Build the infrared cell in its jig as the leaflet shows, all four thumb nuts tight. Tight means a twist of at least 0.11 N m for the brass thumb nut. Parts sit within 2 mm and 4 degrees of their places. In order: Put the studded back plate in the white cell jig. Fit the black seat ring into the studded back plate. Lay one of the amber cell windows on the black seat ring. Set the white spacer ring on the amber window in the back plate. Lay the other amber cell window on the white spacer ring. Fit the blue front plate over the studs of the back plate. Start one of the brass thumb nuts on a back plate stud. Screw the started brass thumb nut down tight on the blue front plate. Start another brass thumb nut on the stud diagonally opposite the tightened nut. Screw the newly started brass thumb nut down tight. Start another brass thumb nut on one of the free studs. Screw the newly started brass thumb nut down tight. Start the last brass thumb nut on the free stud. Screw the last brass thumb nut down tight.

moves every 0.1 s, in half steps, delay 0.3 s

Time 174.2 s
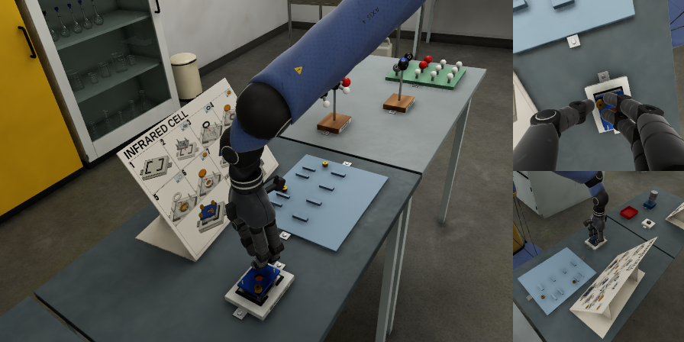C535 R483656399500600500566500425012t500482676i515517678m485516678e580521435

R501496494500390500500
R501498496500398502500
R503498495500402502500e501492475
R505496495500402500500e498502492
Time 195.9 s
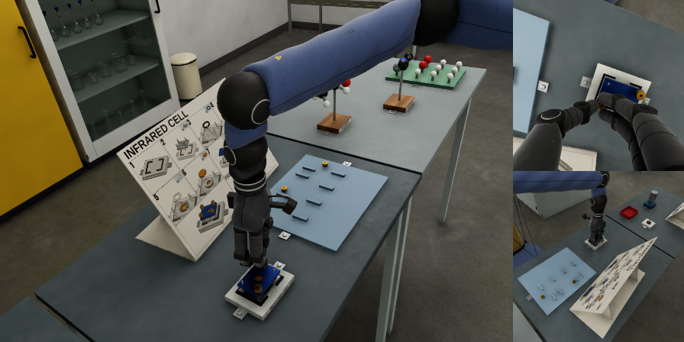C535 R485658399499600500451500413000t500489676i515509678m485512678e577558455

R501498496500596500500e499502496
R501500496500594500500e496504491
R501500496500590500500e499498494
R502498498498580500500e498476490
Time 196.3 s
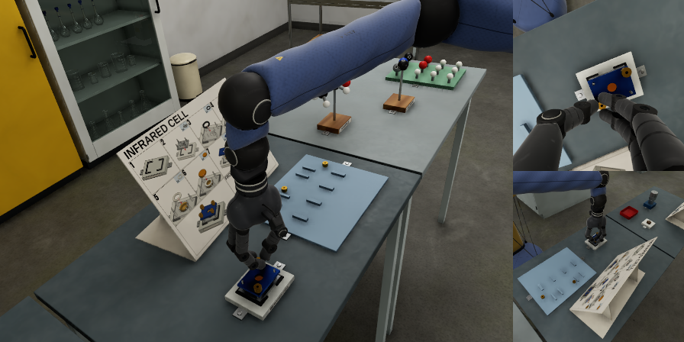C535 R485658398500600500409500458000t500489676i515509678m485512678e577558455

R502498498500564500500e499468488
R500498500500534500500
R500500500500510500500
hold
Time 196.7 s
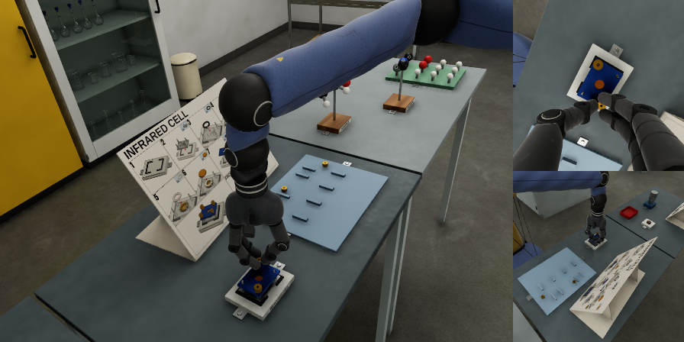C535 R485658397500600500403500523000t500489676i515508677m485511678e577555454

hold
Re498490492
R502498502500494500500t500501499i500501500m500499500
R502494502500480500500t500496500i500506500m500503500e500480492
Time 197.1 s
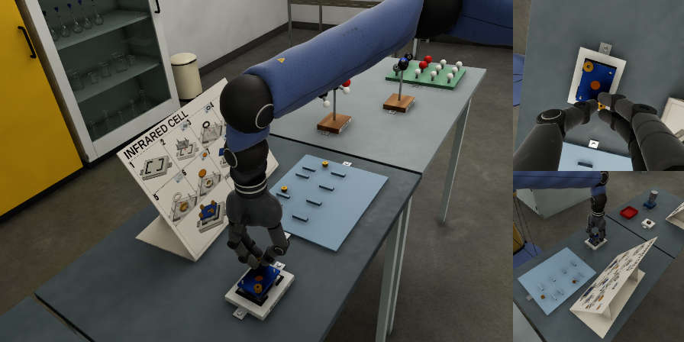C535 R485658397500600500407500538000t500488676i515508677m485511678e577553453

R502492502500462500500t500494500i500508500m500506500
R503490504502434502500t500494500i500509501m500506500
R502490502500410502500i500508501
R500494500500400500500i500503500m500501500e501468484
